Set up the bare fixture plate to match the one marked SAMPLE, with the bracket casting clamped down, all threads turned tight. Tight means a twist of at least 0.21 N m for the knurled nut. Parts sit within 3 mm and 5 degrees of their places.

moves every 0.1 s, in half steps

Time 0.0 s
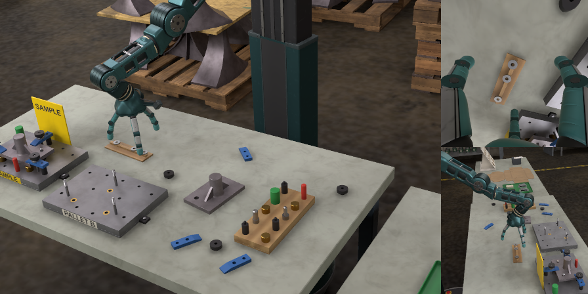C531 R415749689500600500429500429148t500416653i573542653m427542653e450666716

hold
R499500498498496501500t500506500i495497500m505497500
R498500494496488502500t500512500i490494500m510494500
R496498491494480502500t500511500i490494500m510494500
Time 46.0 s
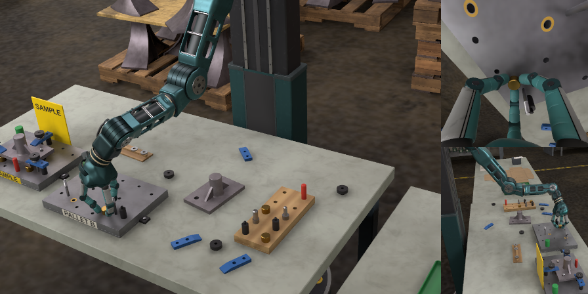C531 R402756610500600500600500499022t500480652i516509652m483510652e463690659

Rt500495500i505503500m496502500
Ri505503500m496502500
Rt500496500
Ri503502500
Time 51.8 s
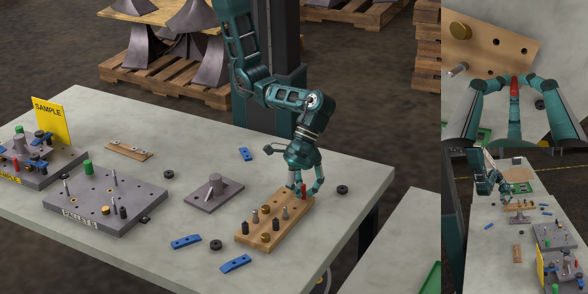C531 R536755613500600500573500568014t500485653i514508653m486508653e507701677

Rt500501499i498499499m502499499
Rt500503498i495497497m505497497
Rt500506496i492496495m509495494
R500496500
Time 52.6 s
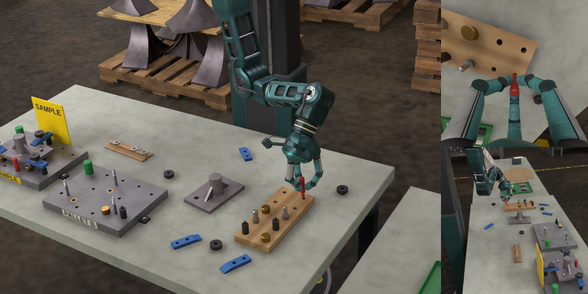C531 R535748613500600500573500568009t500487652i511506652m488507652e507701677

R426462498500508500500t500508497i491495495m510494495
R405474499500510500500t500509496i489494494m511493494
R391482498500512500500m512493493
R385486497500514502500
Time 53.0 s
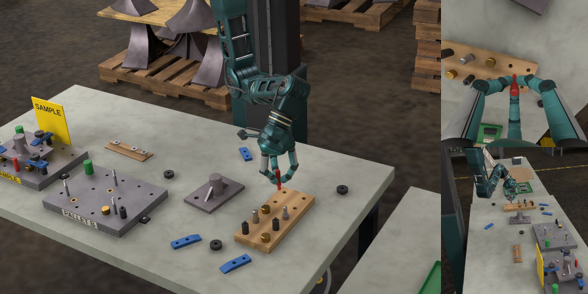C531 R517742613501600500578499563009t500488652i511506652m488507652e500702681

R382490496500514502500
R382490496500514502500
R382488496500514502500
R383490498500512502500
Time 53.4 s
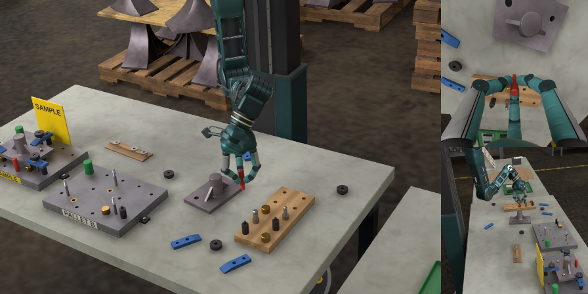C531 R493740612501600500584499555009t500488652i511506652m488507652e495703684

R382490496500512502500
R382488496498512502500
R384488495498514500500
R384490495500514502500
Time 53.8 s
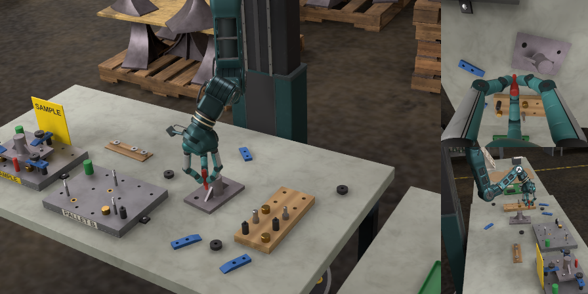C531 R468738612501600500588499547009t500488652i511506652m488507652e492703682

R382488496500514502500
R382488496500514502500
R382488494498512502500
R382488496498512502500
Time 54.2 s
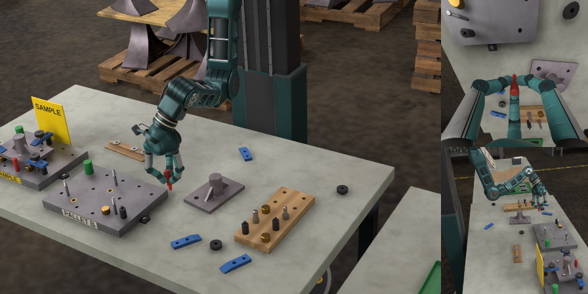C531 R444735612501600500592499538009t500488652i511506652m488507652e485701675

R382488496500514502500
R382488496500514502500
R382488496500512502500
R384488495498512500500
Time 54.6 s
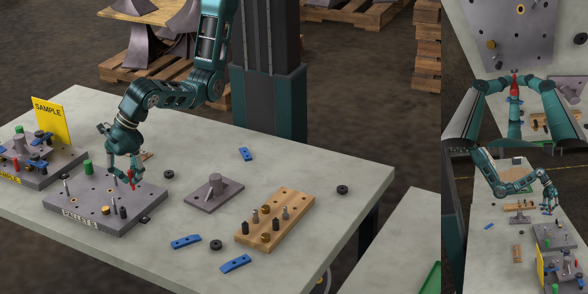C531 R420733611501600500595499530009t500488652i511506652m488507652e473697667

R385490497498514500500
R388498497500514502500
R405522497500510502500
R430546497500508502500
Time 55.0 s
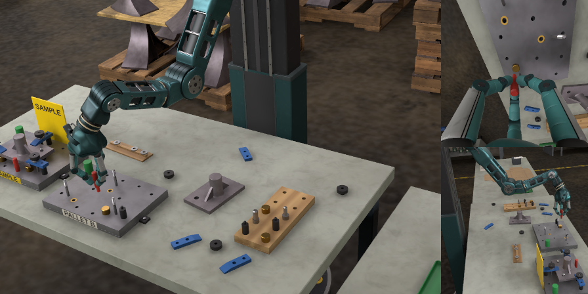C531 R397734611501600500598499521009t500488652i511506652m488507652e460689660

R463558498
R489556498
R502544500498500502500
R504530501
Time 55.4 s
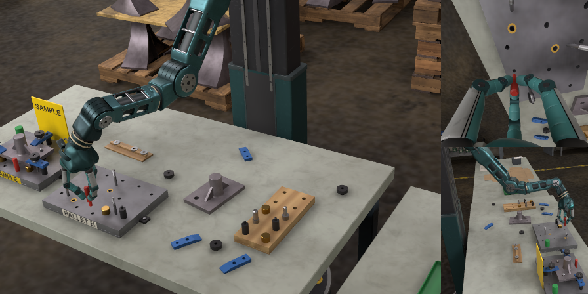C531 R392745611501600500598499519009t500488652i511506652m488507652e457687660

R502514500i491495495m511493494
R500508500t500507496i492496496m509494495
R500504498t500508495i491495495m511493494
R500504498t500509495i489494494m512492493
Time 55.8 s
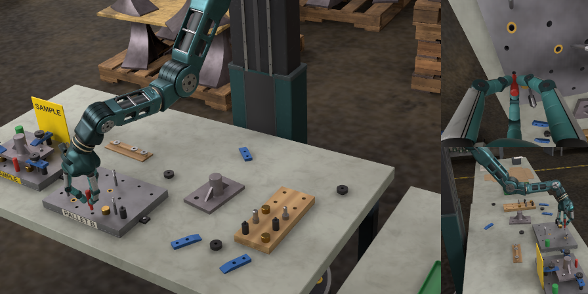C531 R392747611500600500598500519009t500488652i511506652m488507652e457688660

hold
hold
hold
R500500500
R500504500502500502500
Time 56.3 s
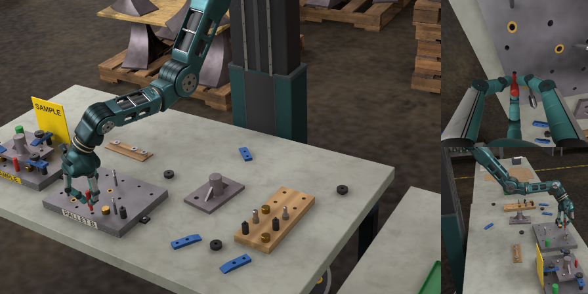C531 R392747611500600500598500519009t500488652i511506652m488507652e457688660

R500514500
R502522500
R502526500
R500524500
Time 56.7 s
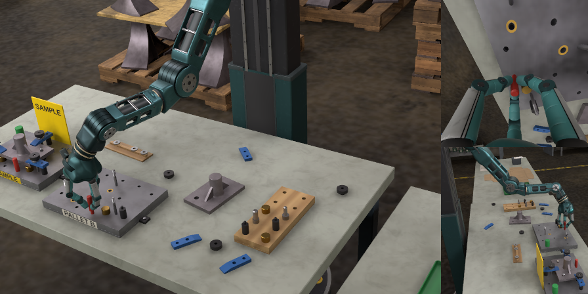C531 R393752610500600501598500519009t500488652i511506652m488507652e457687659

R500518500
R500512500
hold
hold
